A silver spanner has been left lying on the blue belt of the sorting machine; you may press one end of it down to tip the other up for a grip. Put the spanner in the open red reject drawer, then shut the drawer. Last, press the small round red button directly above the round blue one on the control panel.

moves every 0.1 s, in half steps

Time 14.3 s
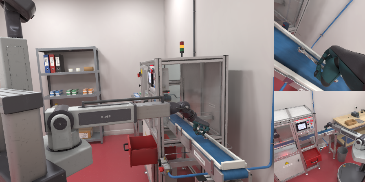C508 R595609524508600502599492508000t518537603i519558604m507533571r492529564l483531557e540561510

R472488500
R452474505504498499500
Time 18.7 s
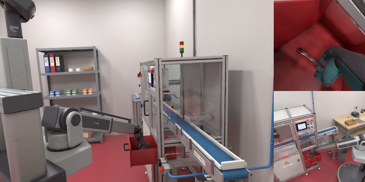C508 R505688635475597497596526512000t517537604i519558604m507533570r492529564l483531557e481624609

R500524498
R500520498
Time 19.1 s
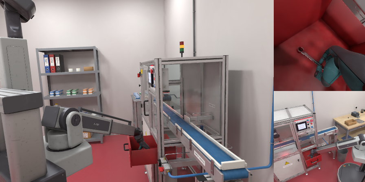C508 R505693635475597497596525512000t517537604i519558604m507533570r492529564l483531557e481628609

Rt500499500i500501500r500500499
Rr499500500
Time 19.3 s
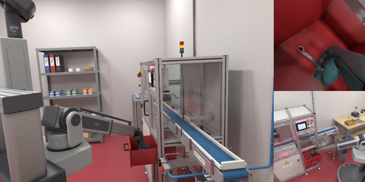C508 R505693635475597497596525512000t517536605i519558603m507533570r493529564l483531557e481628609

Rt500499500i500502501r499500500
Rt500499500m500500501r500500501l500500501
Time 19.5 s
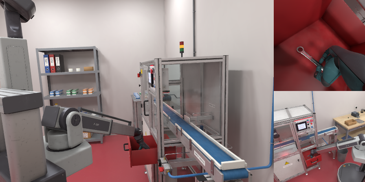C508 R505693635475597497596525512000t517535604i519559604m507533570r492529564l483531557e481628609

Rt500495501i499505501m500500503r500500503l500501504
Rt501494501i499507501m500501511r500501506l500500506
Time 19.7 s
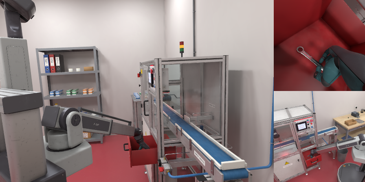C508 R505693635475597497596525512000t517534605i519561605m507533571r492529566l483531558e481628609

Rm500502511l500500509
Rt500498499m500501506l500500505
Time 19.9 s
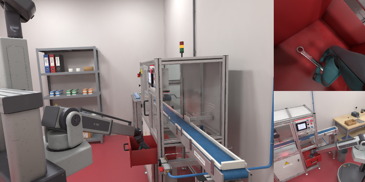C508 R505693635475597497596525512004t518530605i518565605m507533579r492529570l482531563e481628609

Rm500501503r499501503l500500505
Rm499501503r499501503l500500504
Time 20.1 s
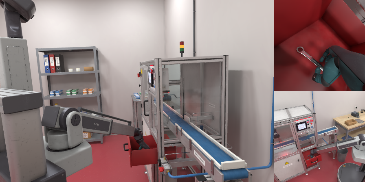C508 R505693635475597497596525512005t518529604i518565605m507534581r492530572l482531565e481628609

Rr499501503l500500504
Ri499502501m500501503r500501503l500501502
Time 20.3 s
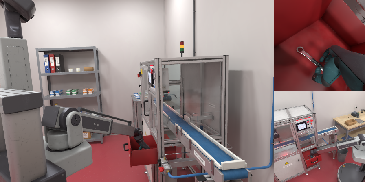C508 R505693635475597497596525512006t517529604i518565605m506535583r491531575l482531568e481628609

Rm500501503r500501503l501501502
R502498500m500501503l501501502
R502488500m500501502
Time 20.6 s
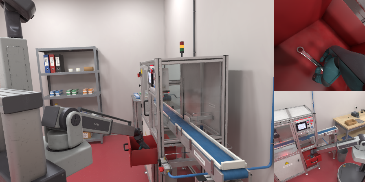C508 R505693635475597497596525512006t517529604i518566605m506535586r492532577l482531569e481628609

R502472500t500498500i499503501
R500450500t500495500i500505500l500501501
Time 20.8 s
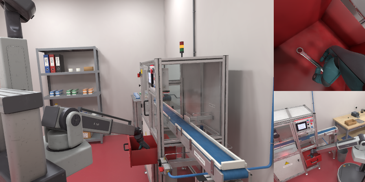C508 R505690635475597497596525512008t517529604i517568606m506536586r491532578l482532570e481625609

R500430500t499492501i499507500
R500410500t499491502i499509499
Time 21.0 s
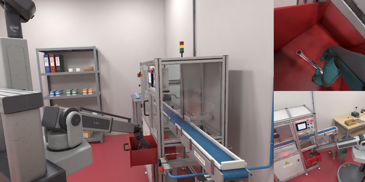C508 R505683635475597497596525512014t517525604i517572606m506536587r491532578l482532570e480619608

R498398498502500500500t498490503i498510502
R496390499504500499500t498490507i498510508
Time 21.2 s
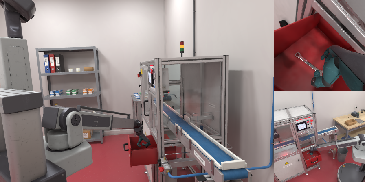C508 R505672635475597497596525512023t516518606i516578606m506536587r491532578l482532570e480610608

R491392497508500499500t499488512i499510513
R481398495516498496500t500489513i500510513
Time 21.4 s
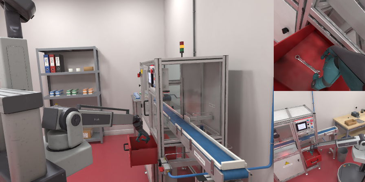C508 R504661635476597500596524513034t515512613i515585614m506536587r491532578l482532570e479600606

R468408491523498493500t499493509i500505508
R456430486529496490500t502496504
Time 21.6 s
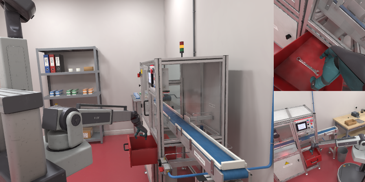C508 R501651634478597507597520515043t515505620i515591622m506536587r491532578l482532570e474592600

R445450486532496487500t502497502i500501500
R433472484532492483500i500502500
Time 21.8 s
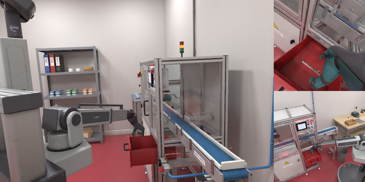C508 R495645633483597518597514519045t517504622i515590622m506536587r491532578l482532570e467589593

R422486481529490479500t500499500
R408500481523486476500t498500500
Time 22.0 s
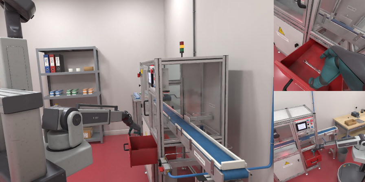C508 R487643632489595528597504523047t517502622i515592622m506536587r491532578l482532570e457590585

R400514483514482474500
R397528485506480471500
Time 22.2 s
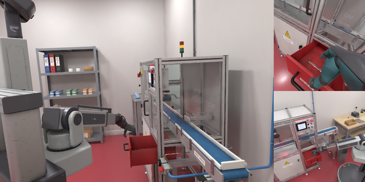C508 R477644630497594533595493529047t516502622i515592622m506536587r491532578l482532570e445593579

R399540485498480470500
R405552486492480473500
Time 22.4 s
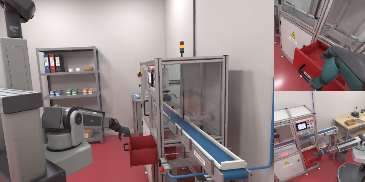C508 R466648628505594533591482536047t515502622i515592622m506536587r491532578l482532570e434599575

R411562489488480473500
R424574491486482476500
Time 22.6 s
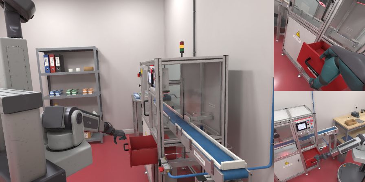C508 R456655627513595530586475543047t515502622i515592622m506536587r491532578l482532570e424605574

R438582491487482478500
R465582493487486484500
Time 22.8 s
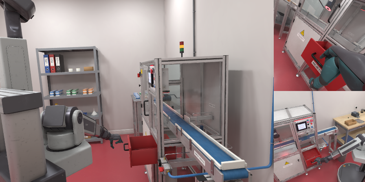C508 R450663626519595526581470550047t515502622i515592622m506536587r491532578l482532570e417613573

R491576497490492489500
R510558501
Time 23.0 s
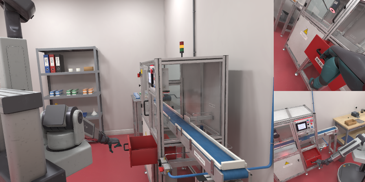C508 R448671625523594523578468554047t515502622i515592622m506536587r491532578l482532570e416621574

R514536502498498500500
R510516501
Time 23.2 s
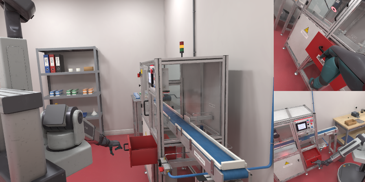C508 R450676626523595523577468555047t515502622i515592622m506536587r491532578l482532570e417625574

hold
hold
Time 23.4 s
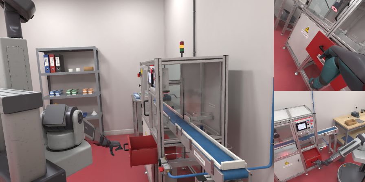C508 R450676626523595523577468555047t515502622i515592622m506536587r491532578l482532570e417625574

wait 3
R504500499
hold
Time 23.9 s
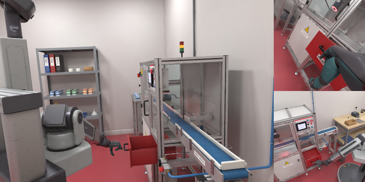C508 R450676625523595523577468555047t515502622i515592622m506536587r491532578l482532570e417625574

R504500501
hold
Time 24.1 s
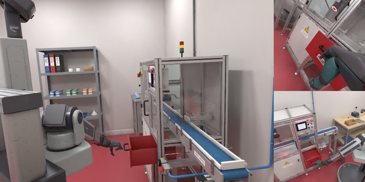C508 R450676626523595523577468555047t515502622i515592622m506536587r491532578l482532570e418625574

hold
R514500500
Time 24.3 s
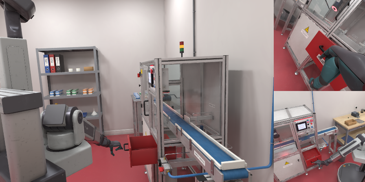C508 R450676626523595523577468555047t515502622i515592622m506536587r491532578l482532570e418625574

R529500502
R537500505
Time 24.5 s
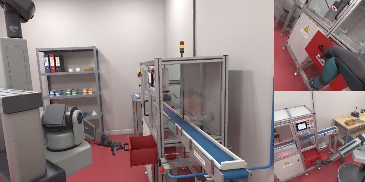C508 R453676626523595523577468555047t515502622i515592622m506536587r491532578l482532570e420625574

R541500504502500500500
R551500504
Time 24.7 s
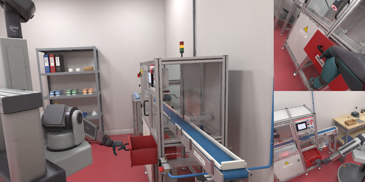C508 R457676626523595523577468555046t515502622i515590622m506536587r491532578l482532570e423625575

R561500505502500498500
R576500507i500503500
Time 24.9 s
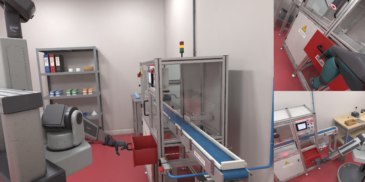C508 R463677627523594524577467555046t515502622i515590622m506536587r491532578l482532570e428626575

R586500509
R593500510502502500500i500504499
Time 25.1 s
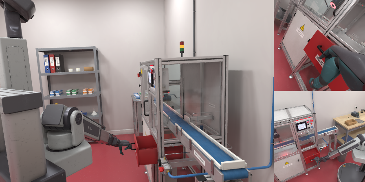C508 R472677628524594524577467555046t515502622i516591622m506536587r491532578l482532570e435626576

R595500510504502497500
R594502508i499504499
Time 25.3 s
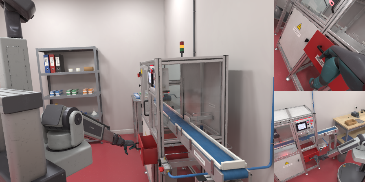C508 R482677629524594524577466554046t515502622i516591622m506536587r491532578l482532570e444627578

R590502509502500498500
R582500508
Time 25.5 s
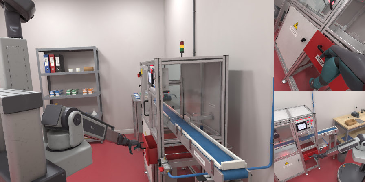C508 R491677630525594525577465554047t515502622i515593622m506536587r491532578l482532570e452628579

R570500506502500498500
R555500504
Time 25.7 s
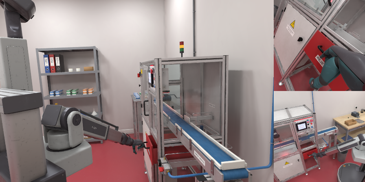C508 R499677631525593525576465554047t515502622i515594621m506536587r491532578l482532570e458628580

R545500503i500499500
R539500504
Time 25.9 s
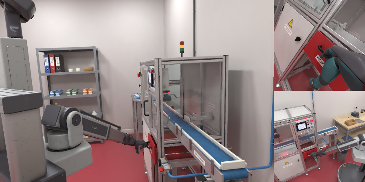C508 R504677631526593525576464554047t515502622i515593621m506536587r491532578l482532570e462629580

R537500505502500500500
R535500503
